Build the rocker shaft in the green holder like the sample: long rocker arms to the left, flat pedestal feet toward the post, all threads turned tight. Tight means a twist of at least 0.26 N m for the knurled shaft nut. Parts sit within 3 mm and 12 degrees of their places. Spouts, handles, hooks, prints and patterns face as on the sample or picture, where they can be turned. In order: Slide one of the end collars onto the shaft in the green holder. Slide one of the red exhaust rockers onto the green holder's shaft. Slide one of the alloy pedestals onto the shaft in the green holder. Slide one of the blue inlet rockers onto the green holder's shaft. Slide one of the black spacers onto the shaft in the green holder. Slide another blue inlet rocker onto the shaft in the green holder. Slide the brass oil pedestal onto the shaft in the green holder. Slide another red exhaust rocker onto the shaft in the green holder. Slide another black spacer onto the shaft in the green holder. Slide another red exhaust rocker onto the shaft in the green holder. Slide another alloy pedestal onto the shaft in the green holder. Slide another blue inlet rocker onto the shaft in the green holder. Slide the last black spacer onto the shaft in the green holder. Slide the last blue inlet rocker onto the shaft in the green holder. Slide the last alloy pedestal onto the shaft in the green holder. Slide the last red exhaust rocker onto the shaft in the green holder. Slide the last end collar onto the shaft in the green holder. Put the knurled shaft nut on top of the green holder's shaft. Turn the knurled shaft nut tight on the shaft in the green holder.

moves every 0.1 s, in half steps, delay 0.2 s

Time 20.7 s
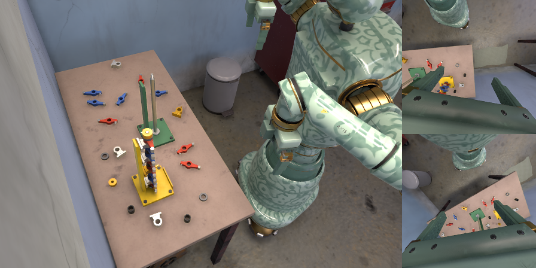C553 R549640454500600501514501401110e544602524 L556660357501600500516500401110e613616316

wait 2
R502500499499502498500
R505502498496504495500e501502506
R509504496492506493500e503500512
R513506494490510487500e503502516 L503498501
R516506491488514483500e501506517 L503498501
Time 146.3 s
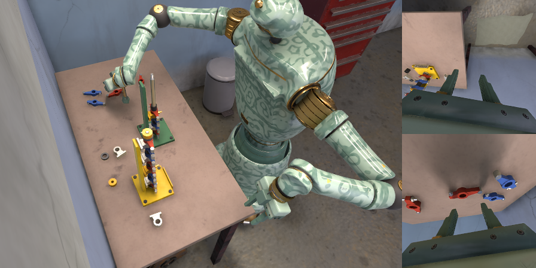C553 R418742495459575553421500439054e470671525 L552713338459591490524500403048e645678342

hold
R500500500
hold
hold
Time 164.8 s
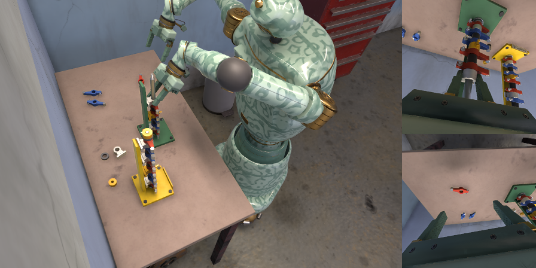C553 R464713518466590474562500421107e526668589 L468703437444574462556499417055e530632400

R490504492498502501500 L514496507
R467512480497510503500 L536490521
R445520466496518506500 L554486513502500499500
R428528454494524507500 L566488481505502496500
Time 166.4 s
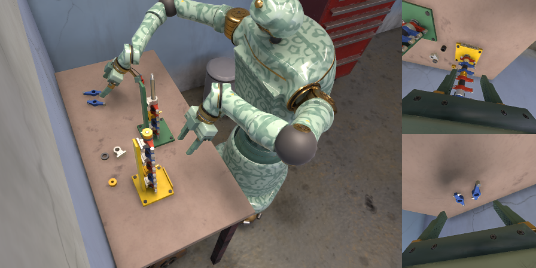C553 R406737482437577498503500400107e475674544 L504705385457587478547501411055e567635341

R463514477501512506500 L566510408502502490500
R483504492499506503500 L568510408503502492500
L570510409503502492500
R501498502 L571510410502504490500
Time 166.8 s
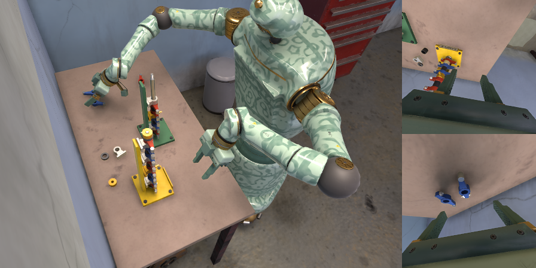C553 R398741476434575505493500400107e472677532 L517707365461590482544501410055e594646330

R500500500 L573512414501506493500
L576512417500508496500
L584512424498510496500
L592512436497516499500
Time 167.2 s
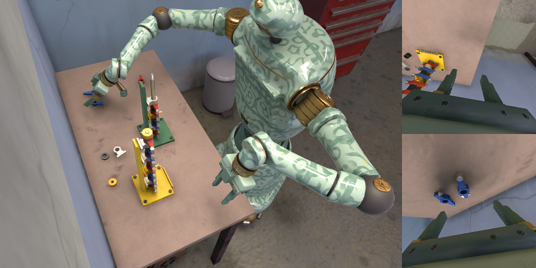C553 R397741476434575504493500400107e471677532 L535710345464592486538501408055e620660330

L584512457497520503500e601586553
L567510478496518506500e579574552
L541506494498514505500
hold
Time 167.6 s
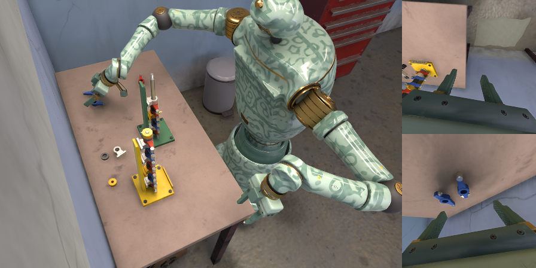C553 R398740476434575505493500400107e471677532 L551713338460591489526500403055e642678340

L504500500
hold
hold
R501498502501500502460
R500498500501500502460
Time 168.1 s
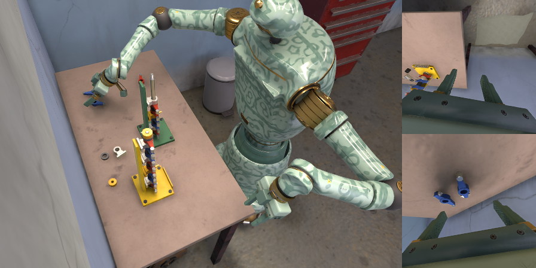C553 R397740476434575505493500400107e471677532 L552713338459591490524500403055e645680342

R500500500500500500464
hold
hold
hold
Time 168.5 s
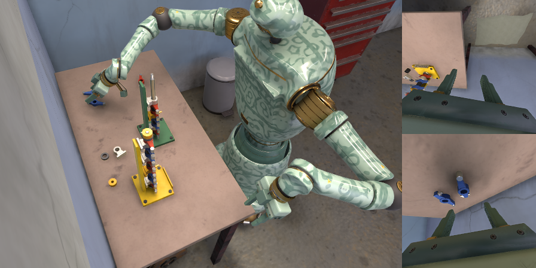C553 R397741476433574505493500400054e471678532 L552713338459591490524500403055e645680342

R502512504
R503538507e500510496
R503554507
R502554504
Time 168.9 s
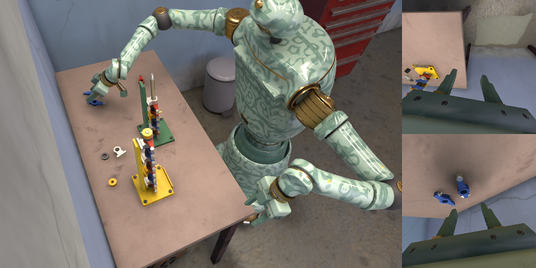C553 R398744477433574505493500400054e472679531 L552713338459591490524500403055e645680342

R501540502
R502518499
R503504501
hold
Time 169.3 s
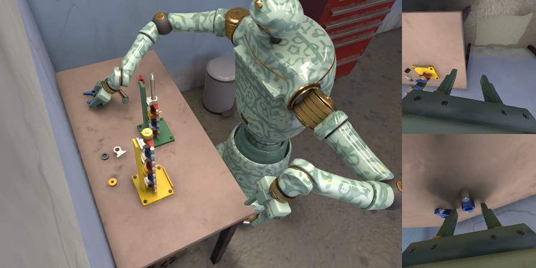C553 R398753477433574505493500400054e472683529 L552713338459591490524500403055e645680342

hold
hold
R500498500501500502460
R500498500501500502460
R500500500500500500460
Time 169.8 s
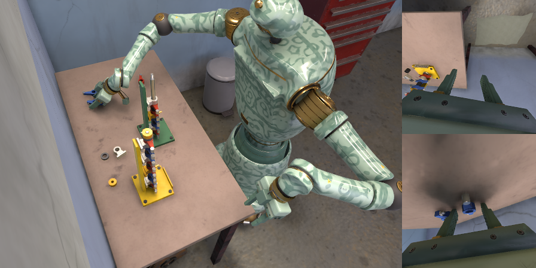C553 R398753477433574505493500400042e472683530 L552713338459591490524500403055e645680342

R500500500500500500490
R509492500500500500490
R525476497500500500490
R553470496
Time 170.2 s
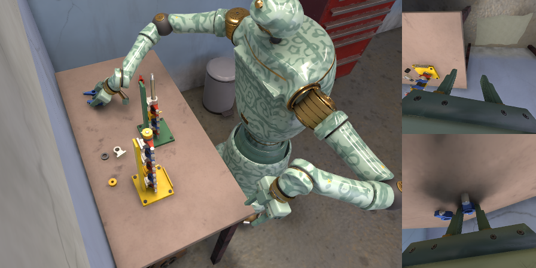C553 R398753477433574505493500400028e472683530 L552713338459591490524500403055e645680342

R585484490 L503498501498500501500
R604496488500498500500e509498529
R611500487e505498522
R613500488e504504514
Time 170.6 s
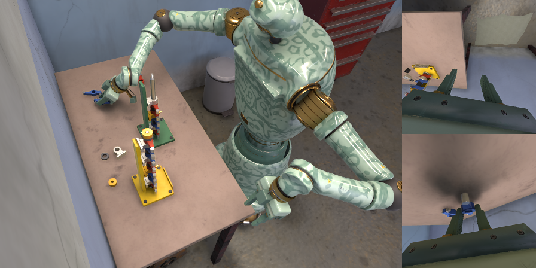C553 R412749476433574504494500400028e473681537 L552713338459591489524500403055e645680342

R613502488e504510505
R592508489 L500498500
R558520493
R529526496
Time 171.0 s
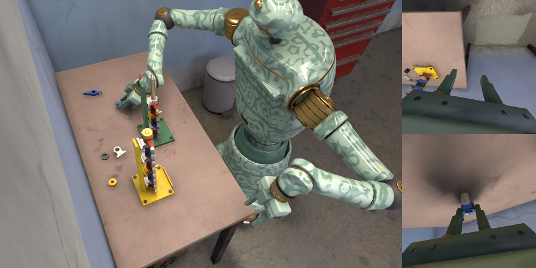C553 R435749473433574504494500400028e474683538 L552713338459591489524500403055e645680342

R513516499
R506506499
R504504500
hold
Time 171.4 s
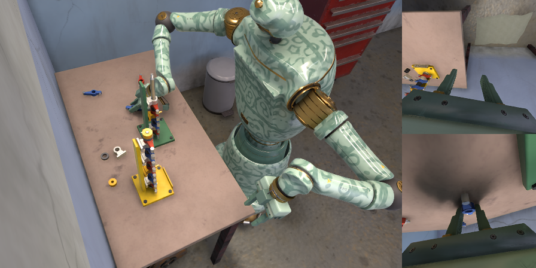C553 R441753472433574504494500400028e475685537 L552713338459591489524500403055e645680342

hold
R501504502502498499526
hold
R500502500500500500500
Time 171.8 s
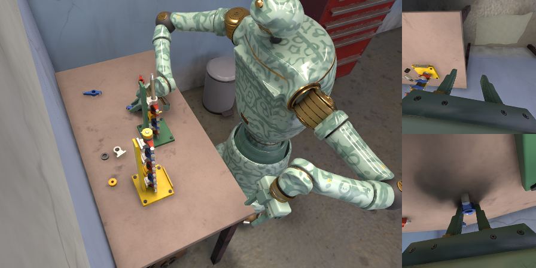C553 R441753472433574503495500400052e475685537 L552713338459591489524500403055e645680342

hold
R499488503
R501464502
R501448502500490500500
R504454500500476500500
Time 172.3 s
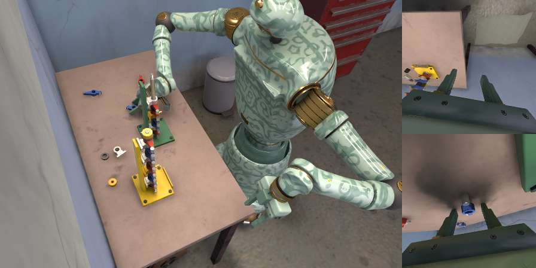C553 R441750472433574504495500400054e475684538 L552713338459591489524500403055e645680342

R502470499500468500500e509472540
R502486499500466500500
R504494498500464500500
R504496498500464500500
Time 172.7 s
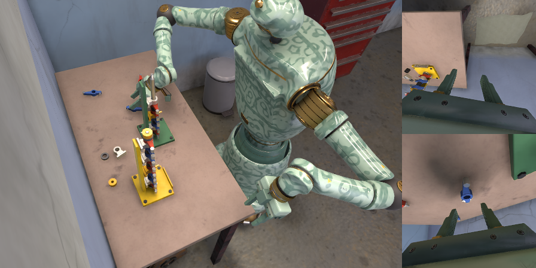C553 R442743472433574492512500401054e477679546 L552713338459591489524500403055e645680342

R504496498501464502500
R502498499501464502500
R502498499500464500500
R502496499500464500500
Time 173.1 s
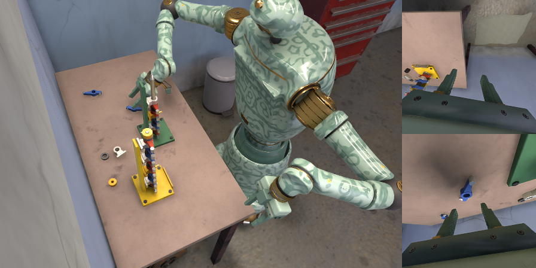C553 R443743471439574473542501409054e481677554 L552713338459591489524500403055e645680342

R504496498500464500500
R504498498500462500500e515482524
R504498498500462500500
R504496498500464500500
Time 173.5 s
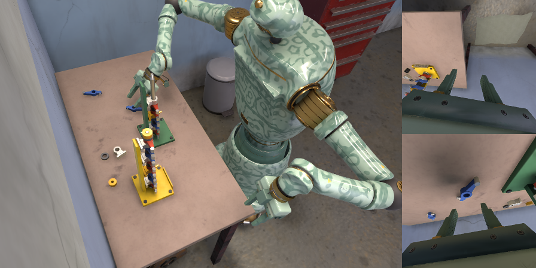C553 R443742471447574459562501421054e484674560 L552713338459591489524500403055e645680342

R504496498500464500500
R504496498500464500500
R504496498500464500500
R504496498501464502500
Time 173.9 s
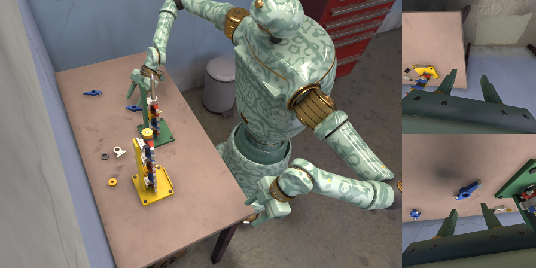C553 R444742471460574446581500441054e486671563 L552713338459591489524500403055e645680342

R502498499501462502500
R502498499500462500500
R502496499500464500500
R504496498501464502500
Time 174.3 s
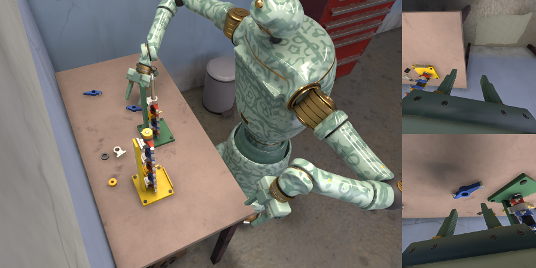C553 R444742471479574437595500468054e485666562 L552713338459591489524500403055e645680342

R505496498501468502500
R505498498500474500500
R504498498500482500500
hold
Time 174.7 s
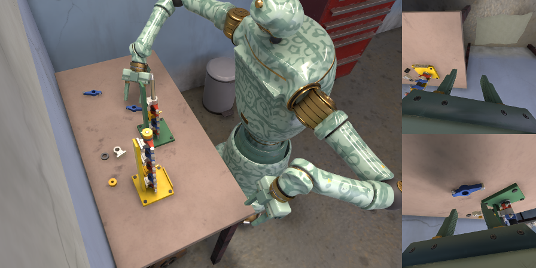C553 R445741470493575434600501490054e485669561 L552713338459591489524500403055e645680342

R502498499
hold
hold
hold
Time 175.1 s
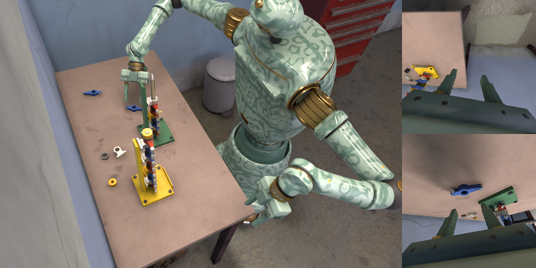C553 R445741470495575433600501494054e484669561 L552713338459591489524500403055e645680342

R500498500500500500540
R500498500500500500540
R500500500500500500540
R501500502500500500516
hold
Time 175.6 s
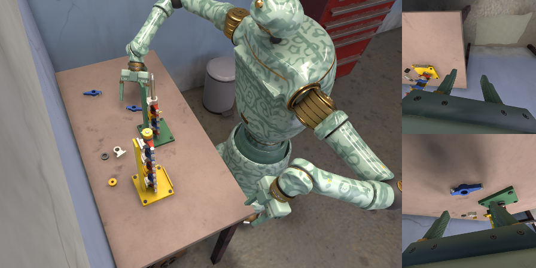C553 R445741470495575433600501494099e484669561 L552713338459591489524500403055e645680342

hold
R504512498
R505536496499502498500
R505554496
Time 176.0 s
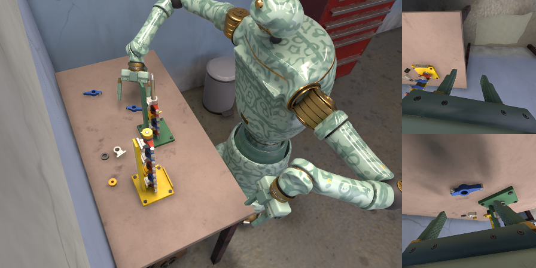C553 R445743470496574433600500494109e484669560 L552713338459591489524500403055e645680342

R504556498
R502540499500502500500
R500518500
hold
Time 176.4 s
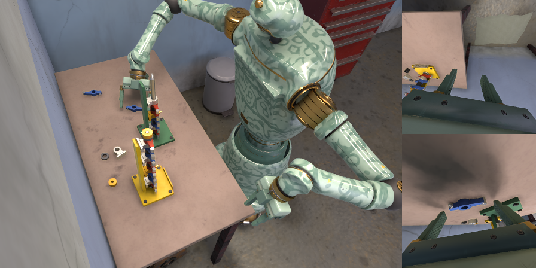C553 R446753469495574433600499493109e483675558 L552713338459591489524500403055e645680342

hold
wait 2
R502500499500500500460
R502500499500500500460
R501500502500500500460
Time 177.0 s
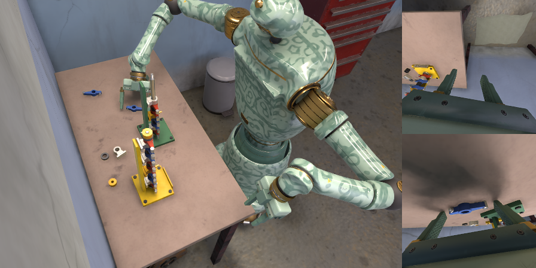C553 R446753469495574433600500492104e483675558 L552713338459591489524500403055e645680342

R501498502500500500490
R501484502500500500490
R502460499500500500490
R504432498500504500500e507464515
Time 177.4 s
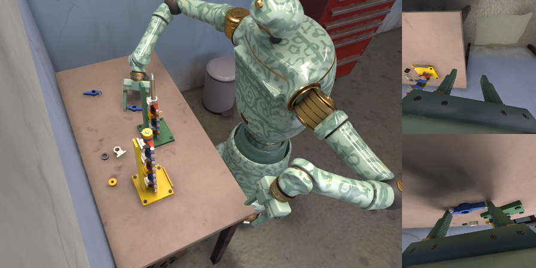C553 R446751469495574433600500492081e483674558 L552713338459591489524500403055e645680342

R505410496500510500500e512452521
R508400490500518500500e514450520
R513402485500526500500e515452518
R518404481500532500500
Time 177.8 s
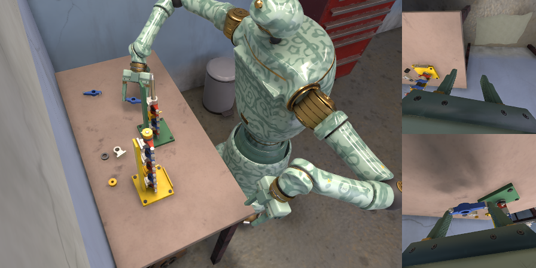C553 R446735468490574434599500484081e485665562 L552713338459591489524499403055e645680342

R517404479499534498500
R517406479497536499500
R517408479499536498500
R517406479499536498500
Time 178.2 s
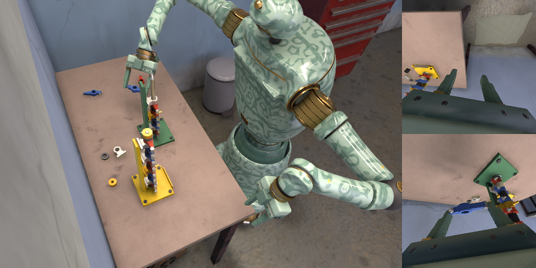C553 R450712463471574439590500457081e488657564 L552713338459591489524500403055e645680342

R517406479499536498500
R517408479500536500500e492438468
R515408480500536500500e494428459
R516408477499536498500e500420456
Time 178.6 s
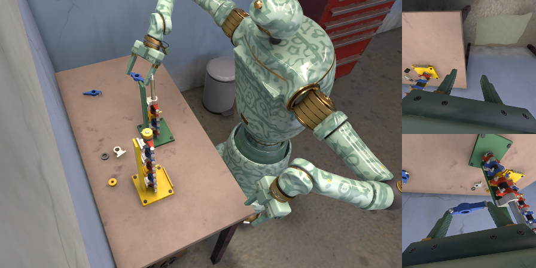C553 R453694459458574448578500437081e486646559 L552713338459591489524500403055e645680342

R516408477499536498500e501426449
R519410474500534500500e504428441
R526416466500534500500e503430430
R536436448500528500500e502436418
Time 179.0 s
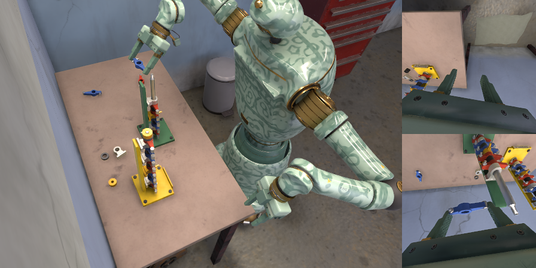C553 R457672453445574462556500417081e487630548 L552713338459591489524499403055e645680342

R547466430500518500500
R547492430498510501500
R538502443
R525506464
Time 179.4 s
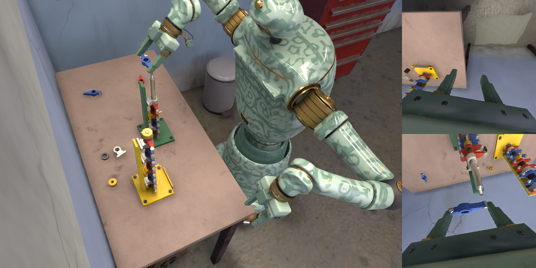C553 R466666439440574470545500411081e488617529 L552713338459591489524500403055e645680342

R511504486
hold
R501498502
hold
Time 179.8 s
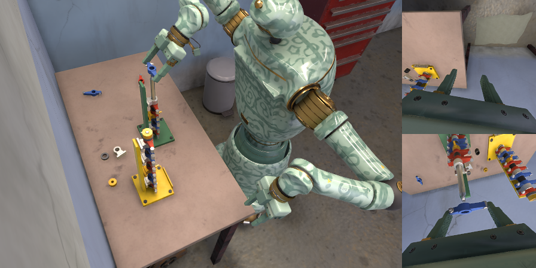C553 R468667436440574469545500411081e489615524 L552713338459591489524500403055e645680342

hold
R500506500
R500514500
R500518500
R503518501
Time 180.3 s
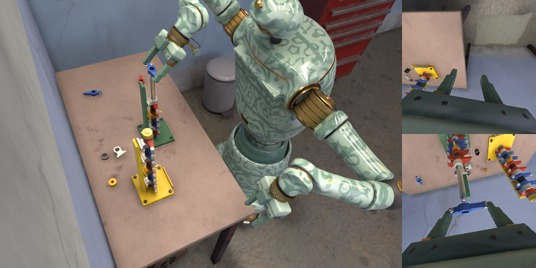C553 R468669436440574469545500411081e488616523 L552713338459591489524500403055e645680342

R503512501
hold
R501500502
hold
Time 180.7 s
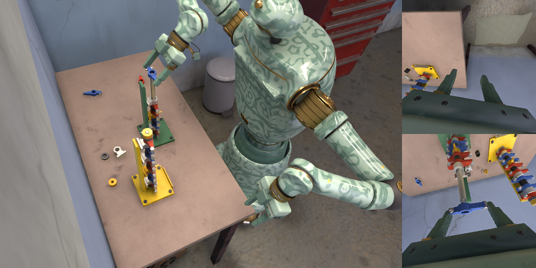C553 R468671436440574469545500411081e487616523 L552713338459591489524500403055e645680342

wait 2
R500516500
R502536499
R503558501
R503574501
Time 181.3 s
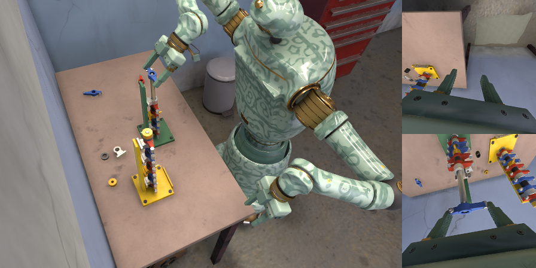C553 R468677436440574469545500411081e486618522 L552713338459591489524500403055e645680342

R503584501
R503584501
R503566501
R503544501
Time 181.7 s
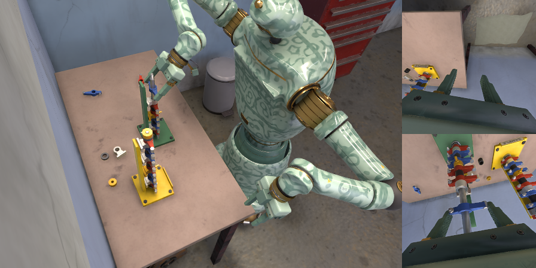C553 R468693436440574469545500411081e481625517 L552713338459591489524500403055e645680342

R503520501
hold
R503502501501500497500
hold
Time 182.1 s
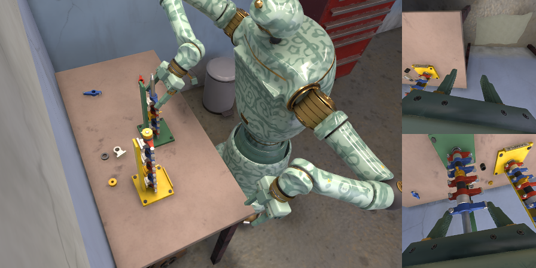C553 R468698436440573469546500411081e479628515 L552713338459591489524500403055e645680342

hold
R503502501499500498525
hold
hold
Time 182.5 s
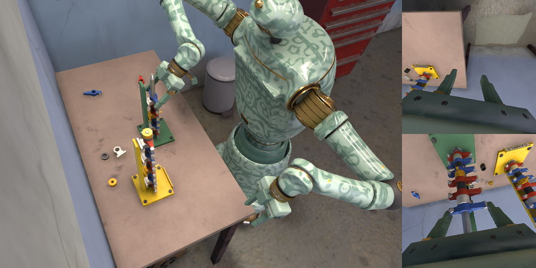C553 R468699436440574469546500411090e479628515 L552713338459591489524500403055e645680342

hold
R505496502 L501498502500502500500
R524492513 L501498502501510502500
R541488527502500499500 L502498504501518502500
R536486554506496493500 L501498506499528503500
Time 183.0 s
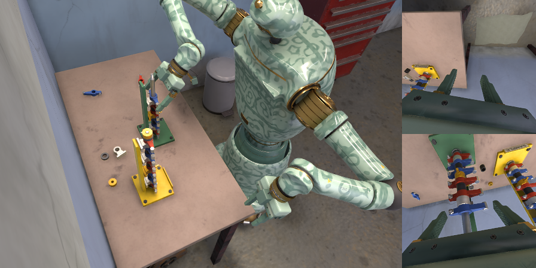C553 R469699437440574469546500411106e479627515 L552713338459591490523500403055e645680343

R513488576507492486500 L496496511500534504500
R479498589510490482500 L490496516500536504500e496512500
R454506591511490482500 L487496519499538503500
R450512593511492482500 L480496523499538503500
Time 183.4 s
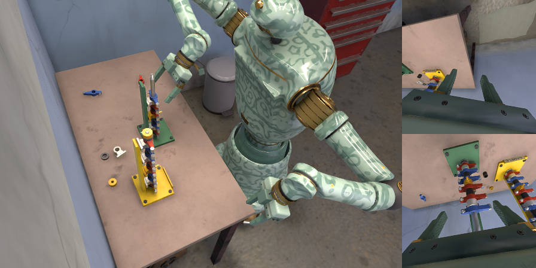C553 R473696452448580470550500413106e481628533 L551712340455589501498500400055e645682343

R456514597509492485500 L473496528501538502500e479468479
R462518599508494490500 L462494537501538502500
R467522601507494492500 L451492547501536502500
R474526602506494493500 L437492555500534500500
